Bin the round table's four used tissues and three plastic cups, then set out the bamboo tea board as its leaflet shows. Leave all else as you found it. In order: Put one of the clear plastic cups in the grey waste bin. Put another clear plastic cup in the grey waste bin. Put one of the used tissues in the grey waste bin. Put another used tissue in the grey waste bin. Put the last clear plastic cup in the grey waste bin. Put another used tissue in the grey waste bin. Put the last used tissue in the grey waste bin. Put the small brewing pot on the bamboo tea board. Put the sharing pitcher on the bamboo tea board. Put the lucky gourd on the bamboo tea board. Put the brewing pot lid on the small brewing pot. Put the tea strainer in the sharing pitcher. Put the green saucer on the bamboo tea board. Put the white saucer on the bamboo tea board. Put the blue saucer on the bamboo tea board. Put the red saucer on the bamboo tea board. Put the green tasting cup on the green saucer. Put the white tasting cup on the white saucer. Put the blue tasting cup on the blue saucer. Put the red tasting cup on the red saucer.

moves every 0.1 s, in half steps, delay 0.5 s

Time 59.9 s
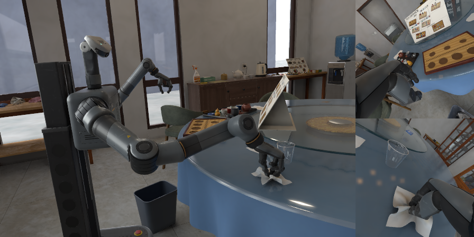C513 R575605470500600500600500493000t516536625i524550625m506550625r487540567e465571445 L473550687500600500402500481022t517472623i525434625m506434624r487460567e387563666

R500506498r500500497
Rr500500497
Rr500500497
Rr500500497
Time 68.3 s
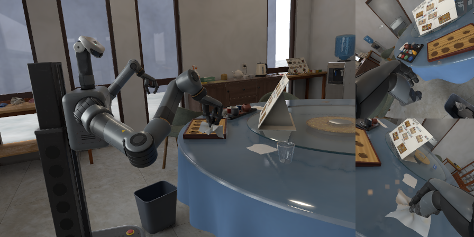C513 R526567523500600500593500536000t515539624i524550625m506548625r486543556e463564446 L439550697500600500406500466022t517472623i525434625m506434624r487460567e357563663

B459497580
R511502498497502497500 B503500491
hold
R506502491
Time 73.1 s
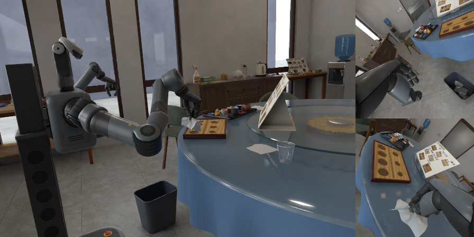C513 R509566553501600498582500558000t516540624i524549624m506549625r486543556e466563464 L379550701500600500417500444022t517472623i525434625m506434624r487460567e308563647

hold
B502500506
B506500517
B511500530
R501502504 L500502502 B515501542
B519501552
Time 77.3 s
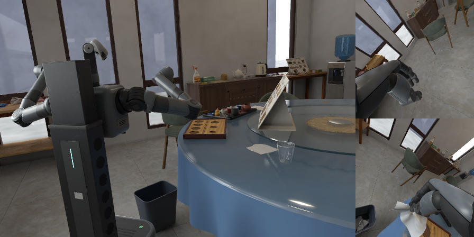C513 R481566679502600500520500598000t515542624i524549624m506549625r486543556e511564584 L285550698500600500478500402022t517472623i525434625m506434624r487460567e270563611

R481510510498500488500
R461522521496500477500
R447534524492500465500
R440548521488502459500 L498500499
R434568519485512462500
R430590520483520467500
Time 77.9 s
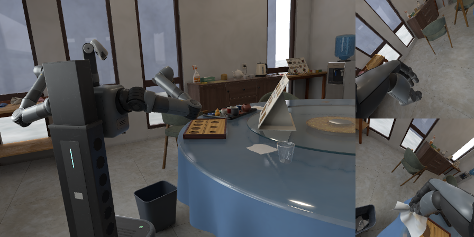C513 R481566679502600500521500598000t515542624i524549624m506549625r486543556e511564584 L285550698500600500478500402022t517472623i525434625m506434624r487460567e270563611

R428606519482522474500
R431614518483520483500
R440618517486512492500 L500500500
R447622515489502500500e451536521
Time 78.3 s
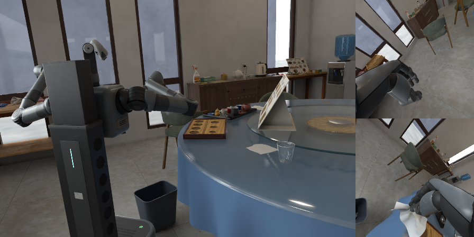C513 R470575684529596492523501597000t515542623i524549625m506549625r486543556e504562601 L285550698500600500478500402022t517472623i525434625m506434624r487460567e270563611

R452628513491494507500e463538507
R459626512492490514500e471540497 L502500501
R461630511493486519500e476542490
R464630509496484520500e477540487
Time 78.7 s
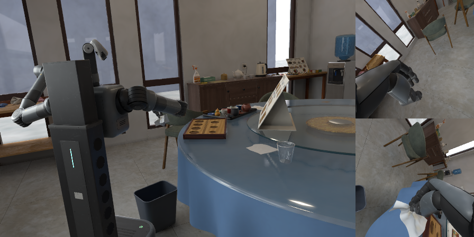C513 R455598687542587474538509592000t516542623i524550625m506550625r486543556e488569615 L285550698500600500478500402022t517472623i525434625m506434624r487460567e270563611

R467628506498482521500e479538483
R471630502497482523500e480538479
R475632497500484522500e481540477
R480634490500486522500e479542477
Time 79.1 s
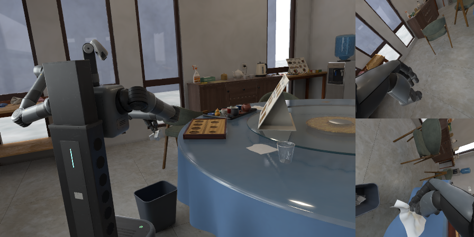C513 R445626690538587470533518593000t516542623i524550625m506550625r486543556e480578616 L285550698500600500478500402022t517472623i525434625m506434624r487460567e270563611

R488634482501488520500e478540474
R494632476502492518500
R498628473503494519500
R502622468504496517500
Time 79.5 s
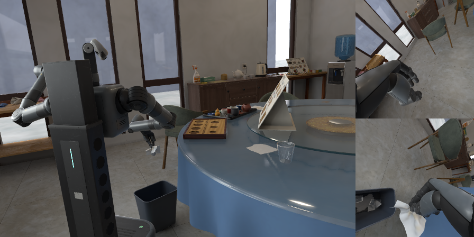C513 R437655691529591471519524595000t515542623i524549625m506550625r486543556e475586612 L286550698500600500478500402022t517472623i525434625m506434624r487460567e270563611

R504610467503498514500
R506596468502500512500
R507578471501502509500
R508564475502502507500
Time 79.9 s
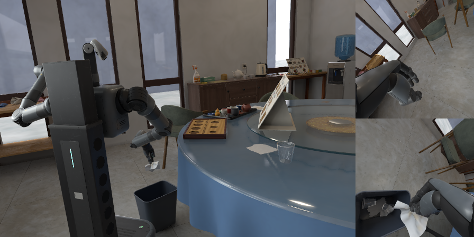C513 R434683688520594473509526596000t515542623i524549624m506550625r486543556e468595607 L286550698500600500478500402022t517472623i525434625m506434624r487460567e270563611

R507548481
R506536485503500503500
R503518493
hold
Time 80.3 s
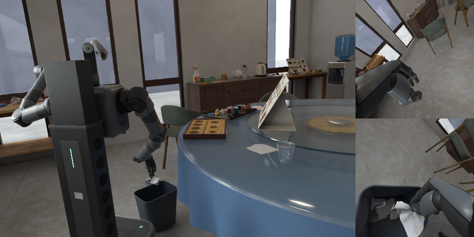C513 R434706681511596474505526596000t515542623i524549624m506550625r486543556e458601603 L286550698500600500478500402022t517472623i525434625m506434624r487460567e270563611

hold
hold
hold
hold
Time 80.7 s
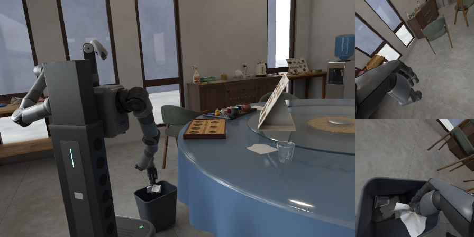C513 R435716677508596475505525597000t515542623i524549624m506550625r486543556e451603602 L286550698500600500478500402022t517472623i525434625m506434624r487460567e270563611

hold
hold
hold
hold
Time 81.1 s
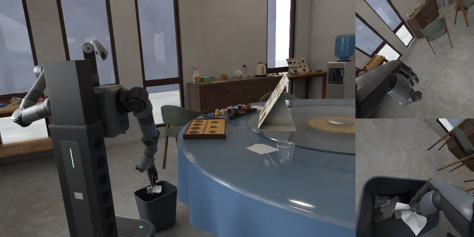C513 R435716677508596475505525597000t515542623i524549624m506550626r486543556e451603602 L286550698500600500478500402022t517472623i525434625m506434624r487460567e270563611

hold
hold
hold
hold
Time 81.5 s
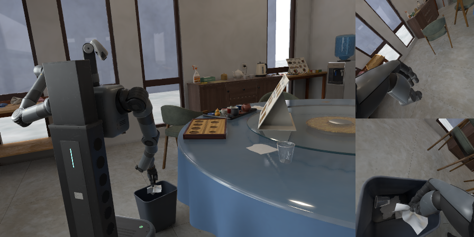C513 R435716677508596475505525597000t515542623i524549624m506550626r486543556e451603602 L286550698500600500478500402022t517472623i525434625m506434624r487460567e270563611

hold
hold
hold
hold
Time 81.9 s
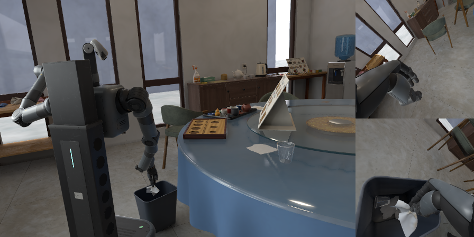C513 R435716677508596475505525597000t515542623i524549624m506550626r486543556e451603602 L286550698500600500478500402022t517472623i525434625m506434624r487460567e270563611

hold
hold
hold
hold
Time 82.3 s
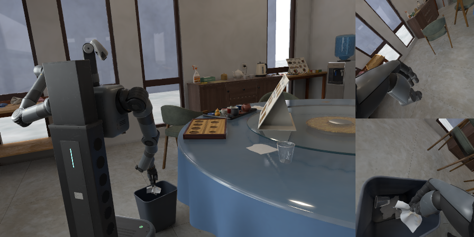C513 R435716677508596475505525597000t515542623i524549624m506550626r486543556e451603602 L286550698500600500478500402022t517472623i525434625m506434624r487460567e270563611

hold
hold
hold
hold
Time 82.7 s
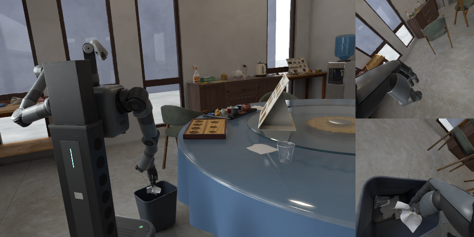C513 R435716677508596475505525597000t515542623i524549624m506550626r486543556e451603602 L286550698500600500478500402022t517472623i525434625m506434624r487460567e270563611

Rt508540476
Rt507533482i499484492m500483489r500500501
Rt504513493i500499498m500498495r500499505
Rt502491500i501513501m500513499r500498507
Rt502484501i501515501m500515499r500499506
Rt501482501i501515499m500515500r500499505
Rt500490500i501508499m500507500r500499504
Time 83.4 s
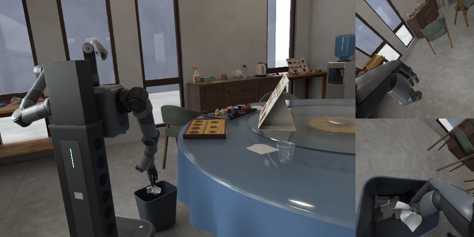C513 R435716677508596475505525597000t515542623i524549624m506550626r486543556e451603602 L286550698500600500478500402022t517472623i525434625m506434624r487460567e270563611

Rt500498500i500503500m500501501
Rt500499500i500501500m500501500
R500486504498502499500t500494500i501506500m500506500
R500464511499502497500t500488500i501512500m500512500e543490506
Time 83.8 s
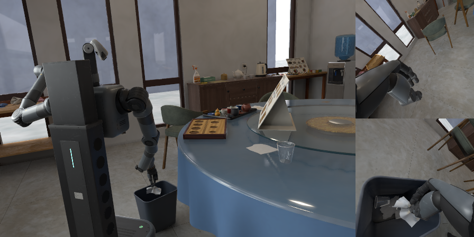C513 R435716677508596475505525597013t517532623i525562625m506563624r487541563e451603602 L286550698500600500478500402022t517472623i525434625m506434624r487460567e270563611

R503440520498502493500t500484500i501516500m500516500e559482508
R503422525499502491500t500482500i502517500m500517500e558480510
R504404527498504488500t500483500i502516500m500516500e558474512
R507386531498504488500m500511500
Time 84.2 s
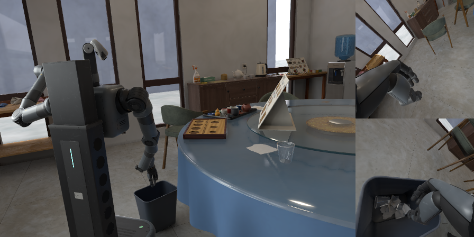C513 R435716677508596475505525597024t517527623i525567625m506567625r487540567e451603602 L286550698500600500478500402022t517472623i525434625m506434624r487460567e270563611

R507376531499504487500t500494500
R510372530500506485500
R513368527500506485500e535458525
R515368521500506485500e533456526
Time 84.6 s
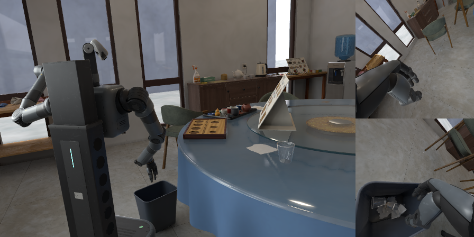C513 R436702681513596474508525596063t517507624i527587625m506587625r487540567e466598604 L286550698500600500478500402022t517472623i525434625m506434624r487460567e270563611

R518368516500508483500e528460522
R520368510503510482500e525462518
R523368503505510483500e527460513
R527368496506510485500e530460510
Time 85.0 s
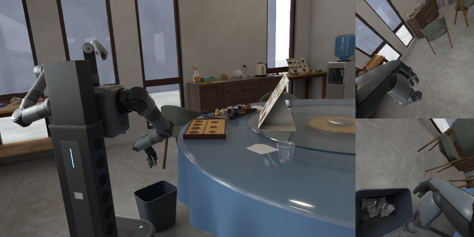C513 R438678687520594474514524596079t517499623i528594625m506595625r487540567e473593606 L286550698500600500478500402022t517472623i525434625m506434624r487460567e270563611

R535370488507510488500e535462503
R540374481510510491500e539464494
R547378473512512496500e547466480
R556382462514512503500
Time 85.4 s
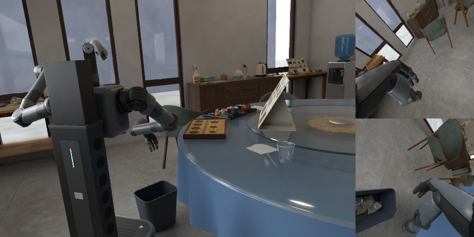C513 R443645691531591474524519595080t517499624i528594625m506595625r487540567e482582611 L286550698500600500478500402022t517472623i525434625m506434624r487460567e270563611

R567392449516512513500
R576408438520510521500
R587420433520512525500
R596426431519518527500
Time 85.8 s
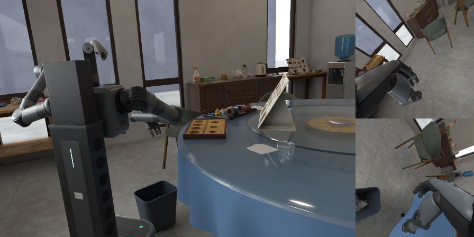C513 R451617687536591479532509594080t517499624i528594625m506595625r487540567e491574609 L286550698500600500478500402022t517472623i525434625m506434624r487460567e270563611

R600430437516522524500e547468381
R604434444512526520500
R604438455507530514500 L498500499
R601444463505532509500
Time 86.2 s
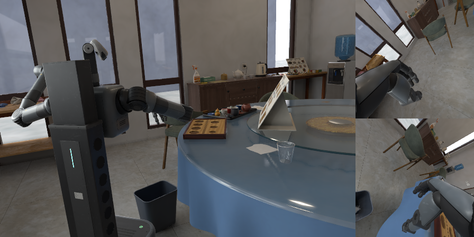C513 R465595676524597490539500592080t517499624i528594625m506595625r487540567e506570589 L286550698500600500478500402022t517472623i525434625m506434624r487460567e270563611

R595450467502530505500
R585460465501526503500
R583472449500522500500
R584480430500520500500 L500500500
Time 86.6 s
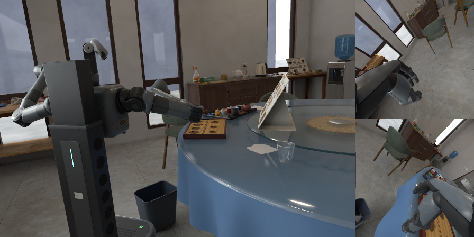C513 R487580663506600499555498584080t517499624i528594625m506595625r487540567e514563566 L286550698500600500478500402022t517472623i525434625m506434624r487460567e270563611

R585488411499516502500
R585496400499514502500
R583502393498512499500
R578504391498510499500
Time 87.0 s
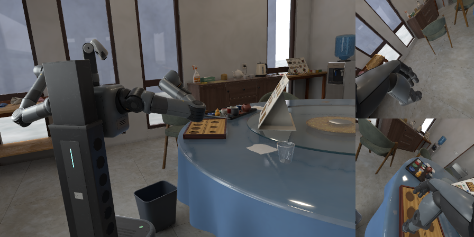C513 R507570655502600500571498570080t517499624i528594625m506595625r487540567e514561556 L285550698500600500478500402022t517472623i525434625m506434624r487460567e270563611

R577506388498508499500
R575510388498506499500
R574512385498506499500
R571514386498506499500
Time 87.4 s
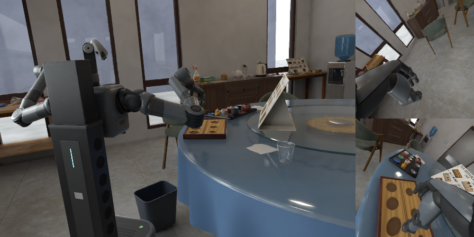C513 R525568635500600501579499561080t517499624i528594625m506595625r487540567e508568539 L285550698500600500478500402022t517472623i525434625m506434624r487460567e270563611

R571514386
R569516385499504502500
R567516385
R567516385498504499500
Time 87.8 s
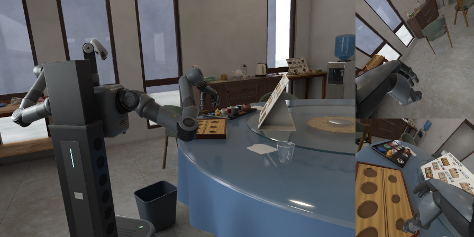C513 R542569610500600501582499557080t517499624i528594625m506595625r487540567e498578527 L285550698500600500478500402022t517472623i525434625m506434624r487460567e270563611

R565516386e481498473
R565516384e487490473
R564516383500502500500
R563516385
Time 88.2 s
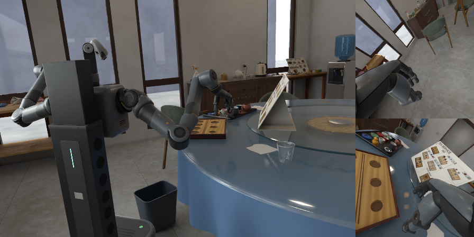C513 R555571588500600501584500554080t517499624i528594625m506595625r487540567e492582522 L285550698500600500478500402022t517472623i525434625m506434624r487460567e270563611

R544512421
R519506469
hold
hold
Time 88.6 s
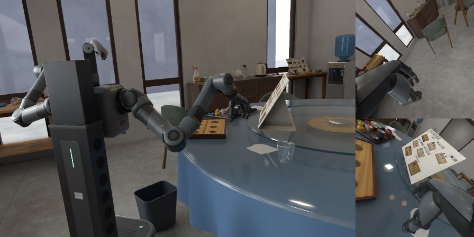C513 R571575559500600500585500553080t517499624i528594625m506595625r487540567e488581515 L285550698500600500478500402022t517472623i525434625m506434624r487460567e270563611

R525508452
R554516401500502500500
R560518386
R555516395
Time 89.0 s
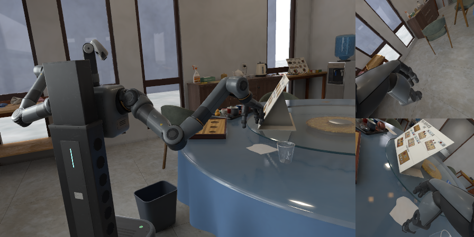C513 R579578545500600501585500552080t517499624i528594625m506595625r487540567e488579514 L286550698500600500478500402022t517472623i525434625m506434624r487460567e270563611

R549514410
R541510424
R534510436
R531508443
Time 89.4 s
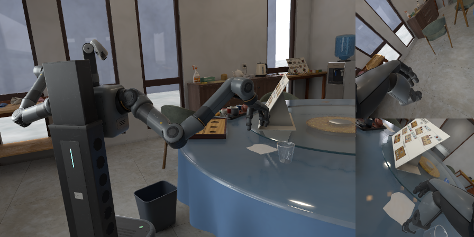C513 R586580532499600500586500551080t517499624i528594625m506595625r487540567e491574513 L285550698500600500478500402022t517472623i525434625m506434624r487460567e270563611

R529508449
R525506454
R516504472
hold
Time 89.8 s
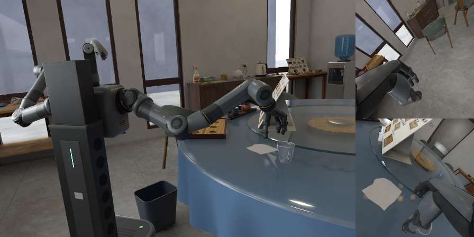C513 R595583514499600501586500551080t517499624i528594625m506595625r487540567e495567514 L285550698500600500478500402022t517472623i525434625m506434624r487460567e270563611

hold
hold
R499512504
R495526507
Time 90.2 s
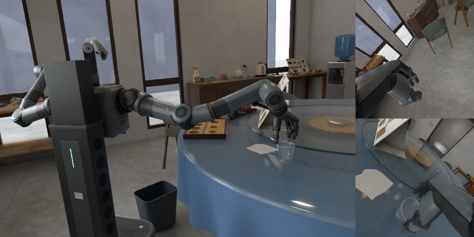C513 R601585502499600501586500551080t517499624i528594625m506595625r487540567e502554517 L285550698500600500478500402022t517472623i525434625m506434624r487460567e270563611

R494532509
R497530507
R499526504
R500518500t500503500i500497500m500497500
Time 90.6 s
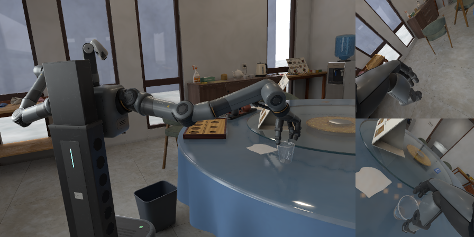C513 R602585502500600500586500551080t517499624i528594625m506595625r487540567e501555517 L285550698500600500478500402022t517472623i525434625m506434624r487460567e270563611

R500510500t500505500i499494500m500495500
Rt500505500m500495500
Rt500505500i499494500m500495500
Rt500505500i499494500m500495500
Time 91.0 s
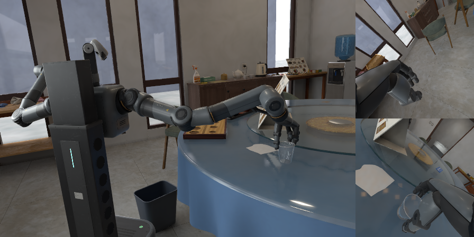C513 R601592503500600500586500551080t517499624i528594625m506595625r487540567e500560516 L285550698500600500478500402022t517472623i525434625m506434624r487460567e270563611

Rt500505500i499494500m500495500
Rt500505500i499495500m500495500
Rt500505500i500495500m500495500
Rt499500500i500495500m500495500
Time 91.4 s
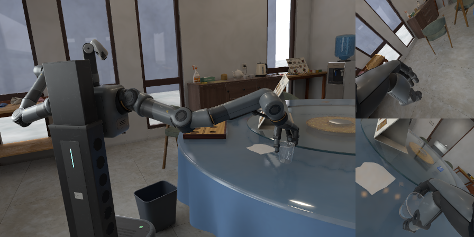C513 R601594503500600500586500551070t517503624i527589625m506590625r487540567e500561517 L285550698500600500478500402022t517472623i525434625m506434624r487460567e270563611

Rt500502500i500499500m500499500
Rt500507500i500499500m500499500r500501498
Rr500500497
Rt501507500i500498500m500498500r500500497
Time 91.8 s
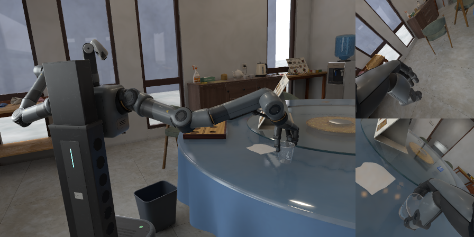C513 R601594503500600500586500551059t517508624i527582625m506585625r487540567e500561517 L285550698500600500478500402022t517472623i525434625m506434624r487460567e270563611

Ri500497500m500497499r500500497
Rr500500497
hold
Rr500501498
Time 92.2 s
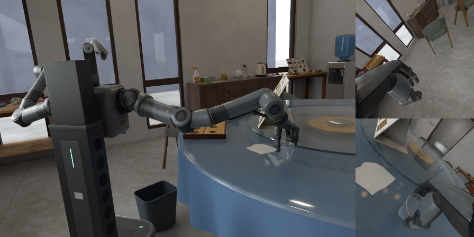C513 R601594503500600500586500551057t517509624i527581625m506583625r487540566e500561517 L285550698500600500478500402022t517472623i525434625m506434624r487460567e270563611

R500496500
R497482501
R495468507
R489458522
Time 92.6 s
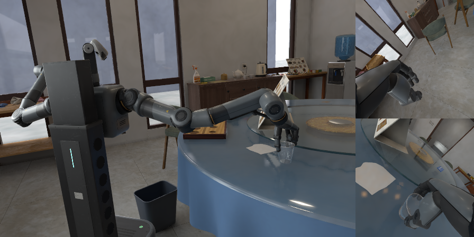C513 R601594503500600500586500551055t517510624i527581625m506583624r487540562e500561517 L285550698500600500478500402022t517472623i525434625m506434624r487460567e270563611

R483452536
R471452557
R461454577500502500500
R449458600497502501500e474540490
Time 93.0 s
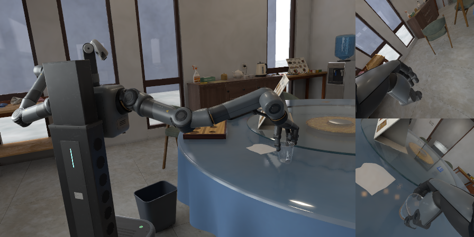C513 R601591504500600500586500551055t517510624i527580625m506583624r487541560e499561516 L285550698500600500478500402022t517472623i525434625m506434624r487460567e270563611

R442464619
R433472631497502501500
R430478638497502501500
R429486642
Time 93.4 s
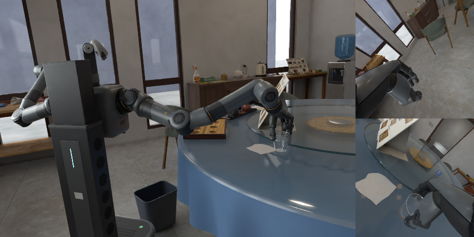C513 R596581513500600500586500551055t517510624i527580625m506583624r487541560e495567514 L285550698500600500478500402022t517472623i525434625m506434624r487460567e270563611

R429492642499500502500
R429496642497502501500
R429498642497502501500
R426500638497500501500e523492522
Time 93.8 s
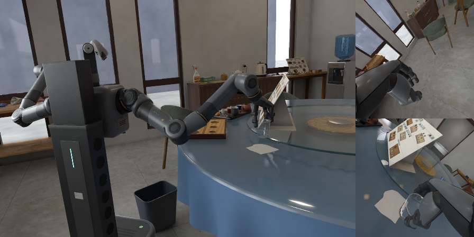C513 R583573540501600497587501549055t517510624i527580625m506583624r487541560e490575514 L285550698500600500478500402022t517472623i525434625m506434624r487460567e270563611

R421502639497500501500e532482528
R419504634497500501500e537480536
R414504630497500501500e543474543
R409506627e548444536
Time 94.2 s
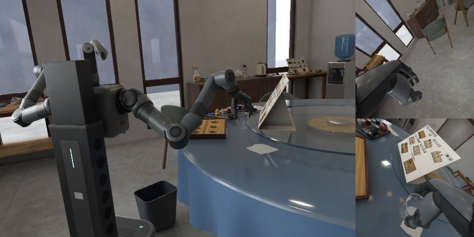C513 R567571571501600495588502548055t517510624i527580625m506583624r487541560e492579519 L285550698500600500478500402022t517472623i525434625m506434624r487460567e270563611

R404508623499500502500e551428540
R398512617499498502500e550428559
R397512608497498501500e547412560
R414510582e536404551
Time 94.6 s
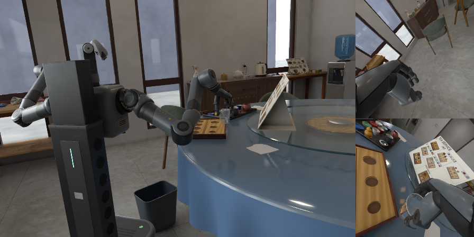C513 R550572601500600492588503548055t517510624i527580625m506583624r487541560e500574526 L285550698500600500478500402022t517472623i525434625m506434624r487460567e270563611

R435508556500498500500
R443508546501496503500e513434537
R444508544e508422540 L503498499
R440510543e510464551
